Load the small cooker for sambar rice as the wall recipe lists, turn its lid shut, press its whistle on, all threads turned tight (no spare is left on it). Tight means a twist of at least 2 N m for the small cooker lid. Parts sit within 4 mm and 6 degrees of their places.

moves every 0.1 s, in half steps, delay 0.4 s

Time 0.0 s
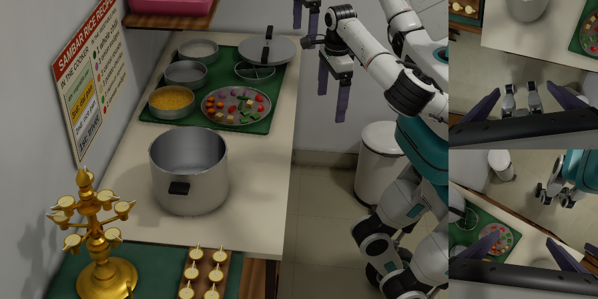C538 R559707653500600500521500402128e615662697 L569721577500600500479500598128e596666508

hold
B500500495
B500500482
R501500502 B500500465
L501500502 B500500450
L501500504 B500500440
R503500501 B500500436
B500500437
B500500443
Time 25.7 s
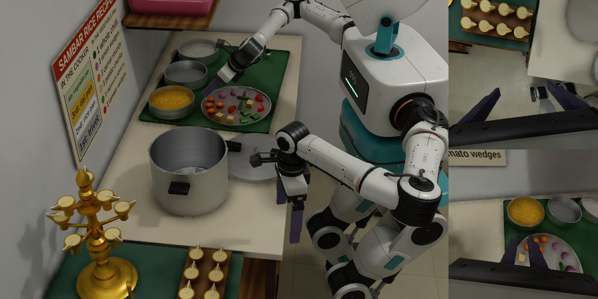C538 R479767675444577531547499588024e562705714 L535759505500600500484500599128e590694454

R478516614
R474514616501502502500
R470510615501504502500
R467508614503504501500
R462506611
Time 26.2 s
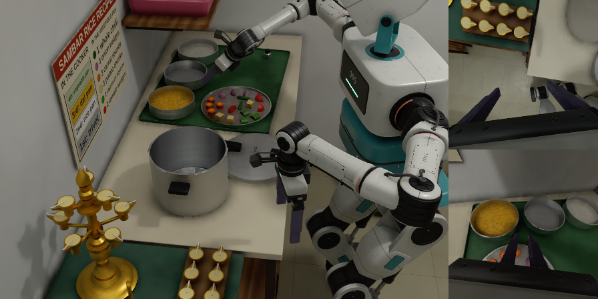C538 R476774707443576532549500587024e578706720 L535759505500600500484500599128e590694454

R458506610501502504500
R455506609501504504500e449504485
R453504601501506502500e438502476
R453502589501504504500
R458502577503504503500
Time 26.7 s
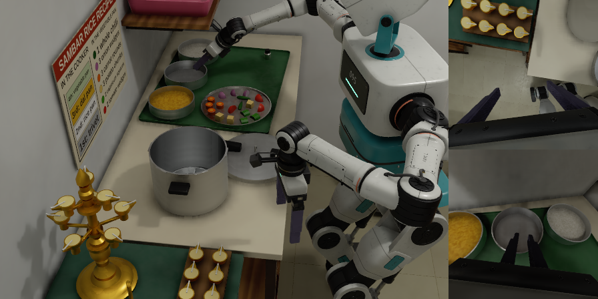C538 R467777739444575534551499586024e578706720 L535759505500600500484500599128e590694454

R474502548
R487502517
R494502502
hold
R497500499
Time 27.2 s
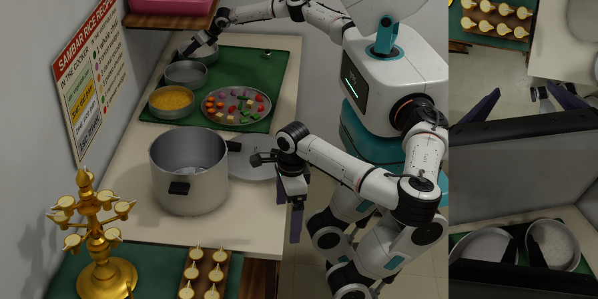C538 R456778767443573537554500584024e561709713 L535759505500600500484500599128e590694454

hold
hold
hold
R497520499
R497536499
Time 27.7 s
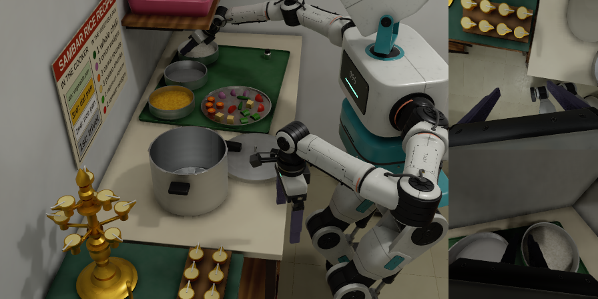C538 R454779769443573537554500584024e557710711 L535759505500600500484500599128e590694454

R497538499
R498526501
R500514500
hold
hold
R500500500500500500476
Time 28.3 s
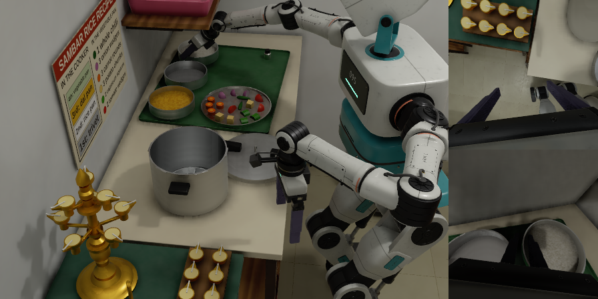C538 R453784769443573537554500584024e555713709 L535759505500600500484500599128e590694454

hold
hold
hold
hold
hold
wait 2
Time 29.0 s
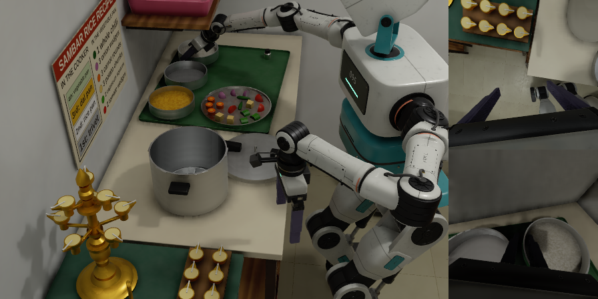C538 R453786769443573537554500584023e554715708 L535759505500600500484500599128e590694454

R505472496
R514446491500498500500
R539446485502496499500
R564468471502492499500
R578480456502490499500
R585482445502486499500
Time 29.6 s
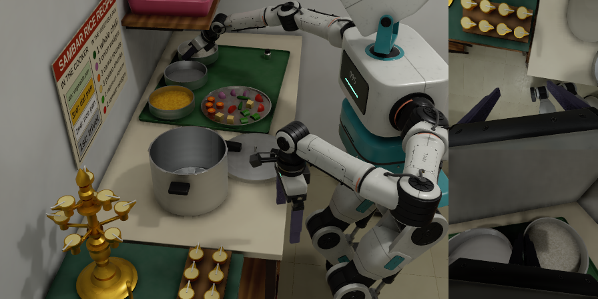C538 R454785768443574537554500584005e556713710 L534759505500600500484500599128e590694454

R584482435500484500500
R580484430500482500500
R571484420502480499500
R564484412502476499500e582496501
R551486404502474499500e569500499
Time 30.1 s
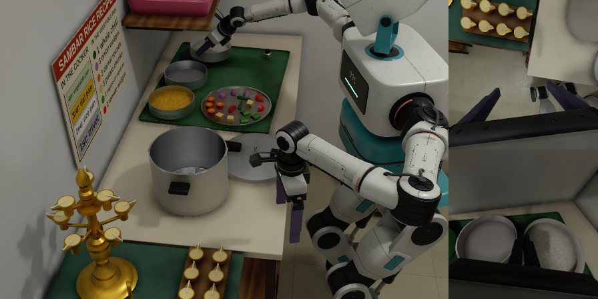C538 R471776759440573532548500588006e582706721 L535759505500600500484500599128e590694454

R538488397502472499500e551500494
R524488391502470499500
R512488387502470499500
R497488385502468499500
R487490387503468501500
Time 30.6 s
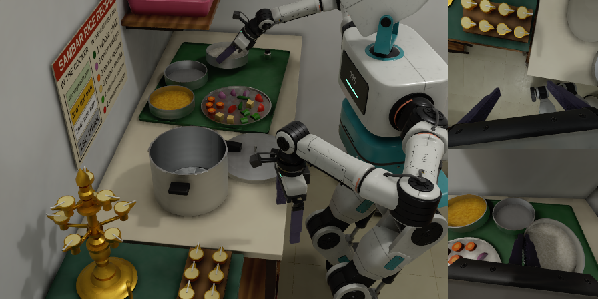C538 R490773736435573520530501595006e607704723 L535759505500600500484500599128e590694454

R479492389503468501500
R473492391503468501500
R467492391502468499500
R464492394503468501500
R462494397503468501500
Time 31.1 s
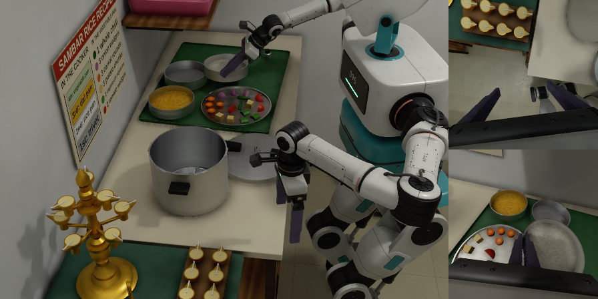C538 R492771705432573501502501600006e609703722 L535759505500600500484500599128e590694454

R459494398503470501500
R457494398503470501500
R457496398503468501500
R455496401501466504500
R455498401501466504500e415502471
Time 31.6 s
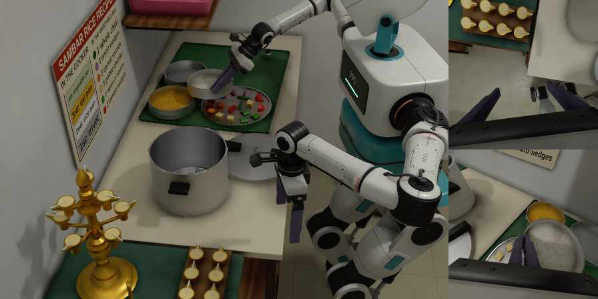C538 R483770675435573480471501596006e592704723 L535759505500600500484500599128e590694454

R456502403503466503500e412496463
R456506403503464503500e414506454
R460520408503462501500e418516449
R465536417503460503500e425524444
R473548442501470504500e445528453
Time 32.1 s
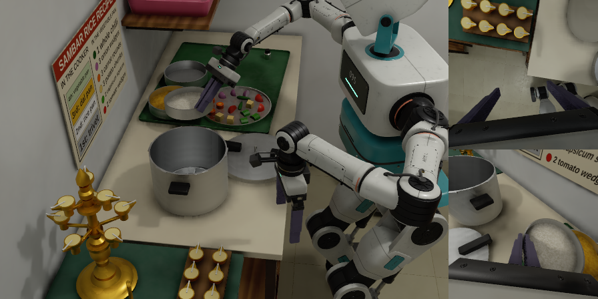C538 R471770646445573460443502582006e568706717 L535759505500600500484500599128e590694454

R485560473501484504500
R494554496
R499536504
R499518504503500501510
R499506503503500501508
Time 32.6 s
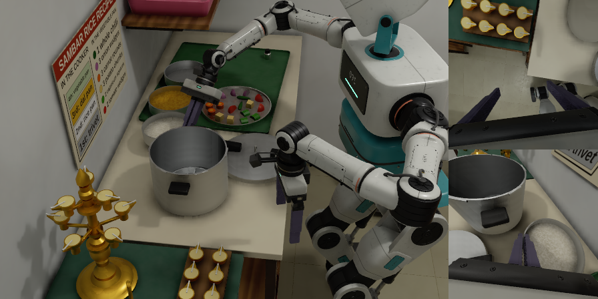C538 R461778622463573443417502556005e546711702 L534759505500600500484500599128e590694454

R501502502
hold
hold
hold
R504504501513500489500
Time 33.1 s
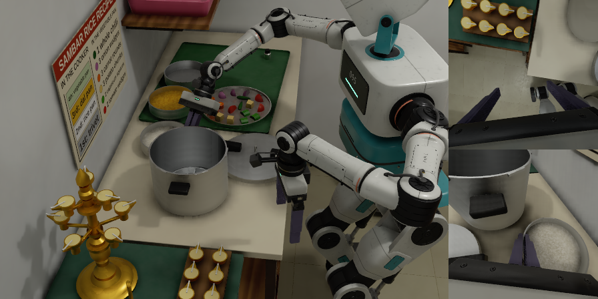C538 R460787621463574443416501554005e544715700 L535759505500600500484500599128e590694454

R505506503541498472500
R502506508559500462500
R501504510563502461500
R503502510558500464500
R504500505549500469500
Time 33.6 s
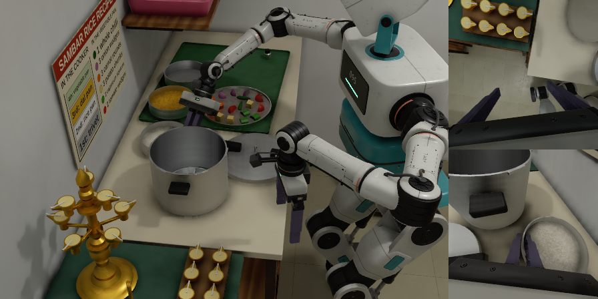C538 R460787621465577446416501555013e543714699 L535759505500600500484500599128e590694454

R503498501533500479500
R502500499516500491500
R503500501504500499487
hold
hold
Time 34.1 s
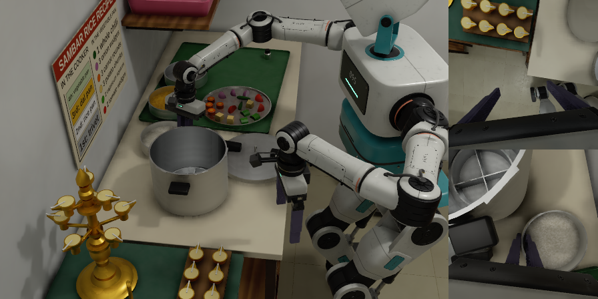C538 R461788623496600493416500554013e524705669 L535759505500600500484500599128e590694454

hold
hold
hold
hold
hold
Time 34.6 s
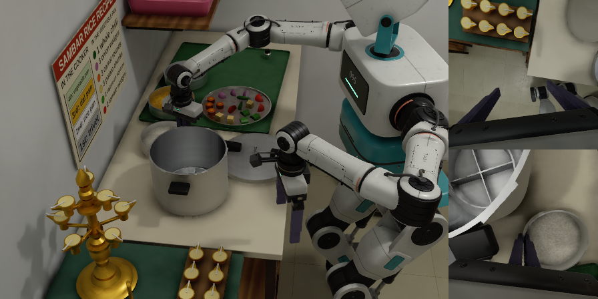C538 R462788623500600500416500554004e523705663 L535759505500600500484500599128e590694454

R497470499
R499436498
R498408492
R501398489
R501396485
R506400479e505444488
R512404473
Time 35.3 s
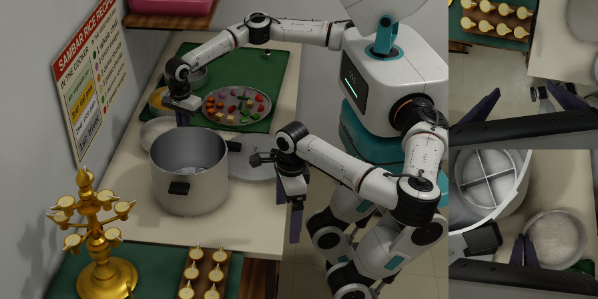C538 R462780623501600499416502554004e523702663 L534759505500600500484500599128e590694454

R516408465
R525418454501494502500
R532430441501488502500
R540448430503480503500
R546464422501474504500
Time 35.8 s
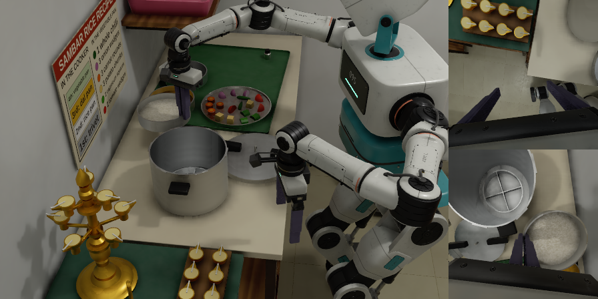C538 R464753617501600499416501554004e524689661 L535759505500600500484500599128e590694454

R548480419501470502500
R547490418500468500500
R546500416501468502500
R544506416501470502500
R539516420499480503500
